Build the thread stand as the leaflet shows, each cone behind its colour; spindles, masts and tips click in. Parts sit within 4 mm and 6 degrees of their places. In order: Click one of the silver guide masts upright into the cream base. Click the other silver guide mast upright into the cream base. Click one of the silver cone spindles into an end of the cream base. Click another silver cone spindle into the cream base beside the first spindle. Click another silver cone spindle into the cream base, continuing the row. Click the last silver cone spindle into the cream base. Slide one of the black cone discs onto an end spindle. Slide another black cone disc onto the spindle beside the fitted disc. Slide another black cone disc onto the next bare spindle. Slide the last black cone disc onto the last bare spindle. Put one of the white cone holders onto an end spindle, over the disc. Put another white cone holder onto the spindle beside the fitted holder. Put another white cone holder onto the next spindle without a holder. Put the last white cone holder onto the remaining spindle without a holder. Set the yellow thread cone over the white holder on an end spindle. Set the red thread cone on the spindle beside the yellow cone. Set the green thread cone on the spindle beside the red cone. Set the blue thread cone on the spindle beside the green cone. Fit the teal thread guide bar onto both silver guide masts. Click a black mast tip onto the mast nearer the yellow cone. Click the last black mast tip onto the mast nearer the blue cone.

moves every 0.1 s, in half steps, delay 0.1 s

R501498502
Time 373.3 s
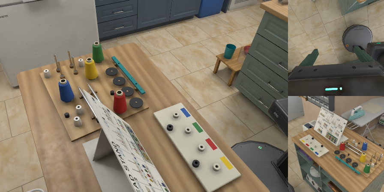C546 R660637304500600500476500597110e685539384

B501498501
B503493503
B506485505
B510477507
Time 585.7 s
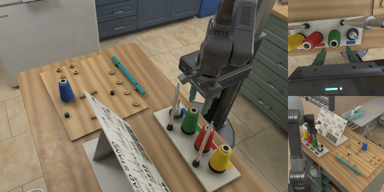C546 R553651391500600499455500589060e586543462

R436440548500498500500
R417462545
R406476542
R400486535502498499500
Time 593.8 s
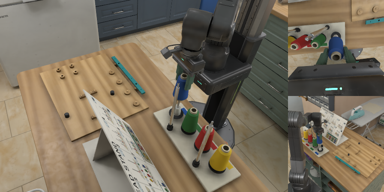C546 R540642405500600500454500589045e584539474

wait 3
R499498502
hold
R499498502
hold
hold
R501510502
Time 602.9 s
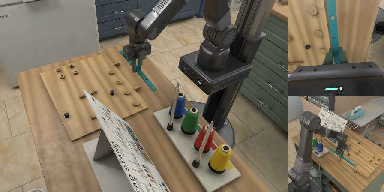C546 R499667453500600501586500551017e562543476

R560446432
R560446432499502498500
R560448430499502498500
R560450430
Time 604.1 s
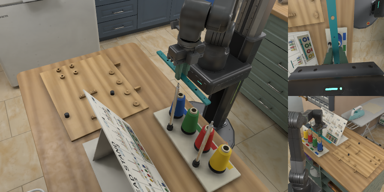C546 R538634404499600501588500547017e585539475

R545460415498502499500
R536466411
R523472409500502500500
R504484422500502500500
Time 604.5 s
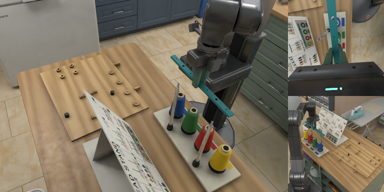C546 R548625385500600500589500546017e586542466

R486498450
R482504478
hold
R499498502
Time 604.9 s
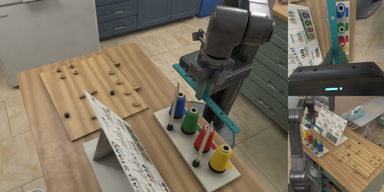C546 R546624372500600501589500545017e584546455

hold
hold
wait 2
R499498504
hold
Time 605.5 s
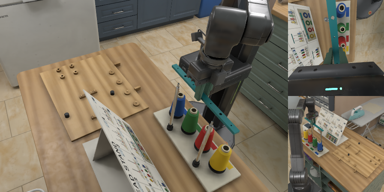C546 R546624372500600500589500545017e583546455

hold
R501498504
hold
R499498502
R487500497
R477502492
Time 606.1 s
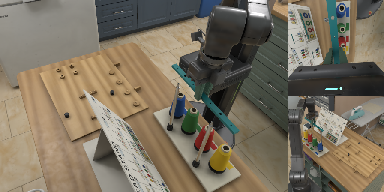C546 R546624372500600500589500545017e583546455

R479508491
R486514495
R494516500
R499514502
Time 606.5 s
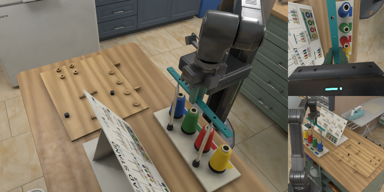C546 R542626370500600501589500545017e581548452

R499514502
R501516502
R501514504
R501510504
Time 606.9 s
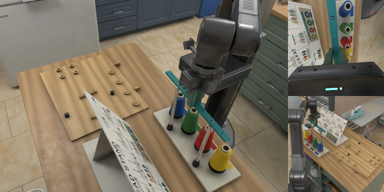C546 R541630370500600500589500545017e581548451

R501504502
R501500502
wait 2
R501498504500500500514
hold
R499496504
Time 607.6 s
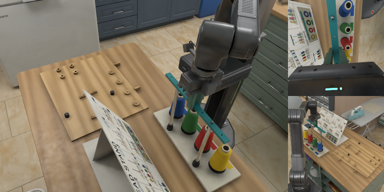C546 R542632370500600500589500545017e581548451

hold
R501496502
R501494502
R501484502
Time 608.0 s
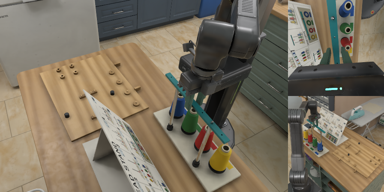C546 R541631370500600500589500545031e581548451

R497468505
R488446516500498500500
R473434530500496500500
R452454550500494500500
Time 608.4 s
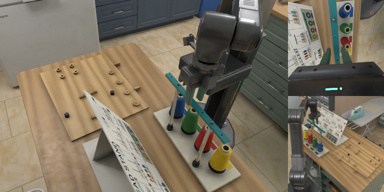C546 R540625371500600501589500546031e581548452

R433484566500490500500
R426510570500490500500
R426528570500490500500
R430540569500490500500
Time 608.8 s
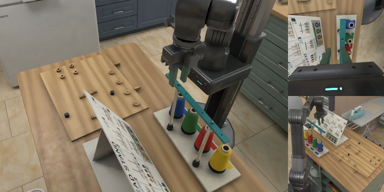C546 R527620384500600500586500551031e577545460

R432544568500490500500
R433548566500490500500
R433552566500492500500
R434554563500492500500
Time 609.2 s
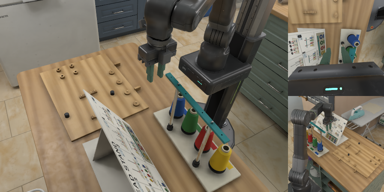C546 R511630398500600500582500558031e572544464

R436556561501492502500
R438558560501492502500
R438558562500490500500
R438560560500490500500
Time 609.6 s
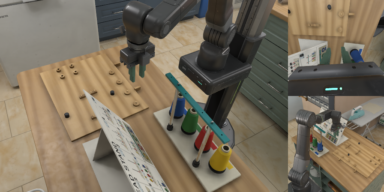C546 R497643412500600500578500563031e564546464

R439564558500492500500
R443564557501492502500
R443566557501492502500
R446568554500492500500
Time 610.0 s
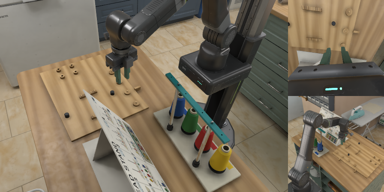C546 R483657425501600500573500568031e553551464

R450566547500494500500
R466554534501496502500
R482536519
R494516510
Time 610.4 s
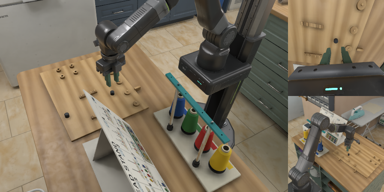C546 R473671435501600500570500572031e541557463

hold
R502500499
hold
hold
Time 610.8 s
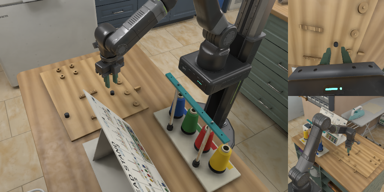C546 R472674436500600500570500572031e540558463

hold
hold
R502498499
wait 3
R502510501500498500500
R504526501
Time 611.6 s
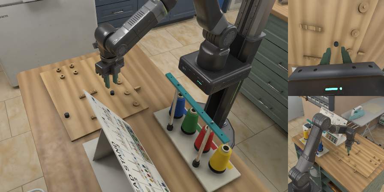C546 R472674436500600500570500572031e540558462

R504544501
R502554501
R501548502
R501532502
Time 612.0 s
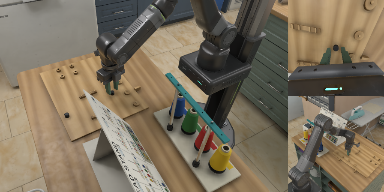C546 R472684436500600500569499572031e536562460

R502516501
hold
hold
hold
R500498500498500501469
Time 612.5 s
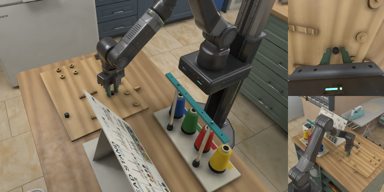C546 R472687436500600500569500572031e534564459

hold
R502498501
hold
hold
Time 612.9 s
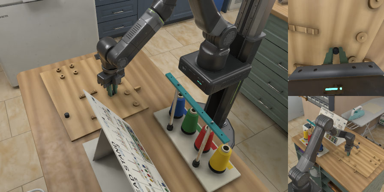C546 R472687436500600499569500572017e534564459

hold
R502488499
R504472499
R513448488501498502500
R530426471500494500500
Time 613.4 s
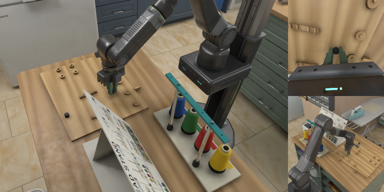C546 R473683435500600499569501572017e536562460

R542416457500492500500
R550420449500490500500
R557426443500490500500
R560430440500488500500
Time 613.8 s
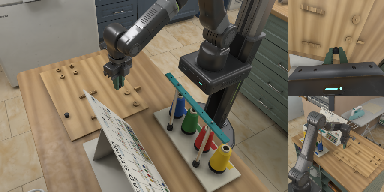C546 R482666425499600499564501577017e548554461

R562432440500488500500
R562436438499488498500
R563438435499488498500
R565440435500488500500
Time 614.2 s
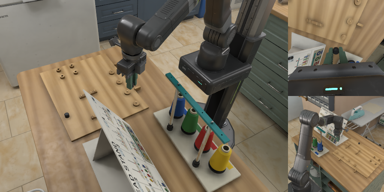C546 R495651411500600500557500582017e559549461

R567442434500488500500
R567444434499488498500
R565446433499488498500
R567448432498488501500
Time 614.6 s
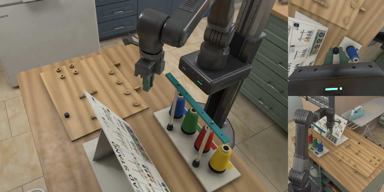C546 R510639396500600500549500587017e568547459

R568448432498486501500
R568450432500486500500
R568452432499488498500
R570456431499488498500
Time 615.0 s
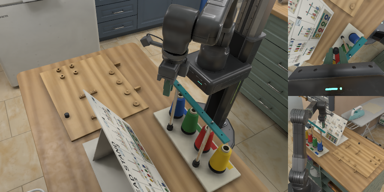C546 R525628380499600500540500592017e574547456

R570458431498486501500
R572460429498486501500
R572466429499486498500
R571476427499486498500
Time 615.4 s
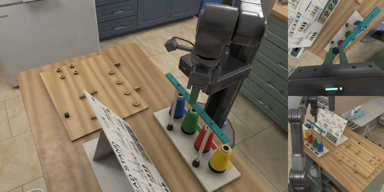C546 R540619363499600499530501595017e580550448

R560492440498488501500
R540508462498492501500
R519512485
R505508496
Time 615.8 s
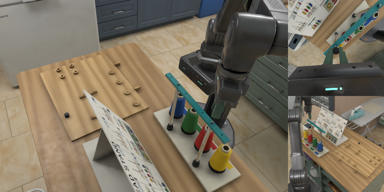C546 R551618351500600499523501597017e583555439

hold
hold
R501498504
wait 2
R500498506
hold
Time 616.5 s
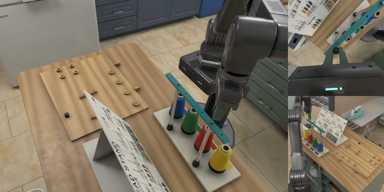C546 R552619351500600499523501597017e584555439

hold
hold
R501512502502500499500
R498526501
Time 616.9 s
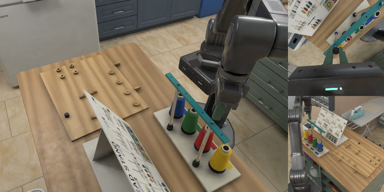C546 R552619351500600499523501597017e584555439

R498528501
R501520504499500498500
R501516504
R501516502
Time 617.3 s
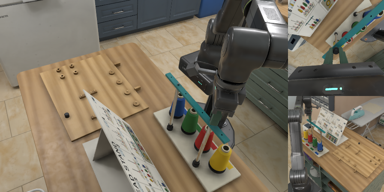C546 R551625351501600500523500597017e583556438

R501520502
R501522502
R501524502
R501522502
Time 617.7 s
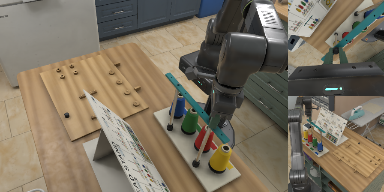C546 R551628351501600499523500597017e583556437

R501524502
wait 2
R501512502
R501502502
R501498502
